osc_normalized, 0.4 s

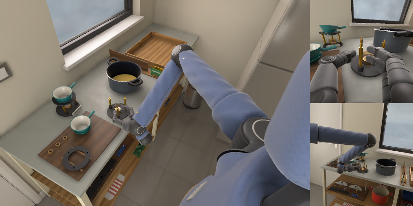R 753 -348 941, 97 -24 -8, -24 -97 -4, 28, tips 0 -26 176, 15 24 178, -15 24 178. Base. Camera 178 181 1825, 36 -59 -72, -80 -59 8

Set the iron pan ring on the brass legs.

[-0.072, 0.050, 0.174, 0.041, 0.321, -0.005, -0.37, 0.000, -0.215, 0.002, 0.000, 0.211, 0.002, 0.000, 0.207, 0.002, 0.001, 0.001, 0.002]
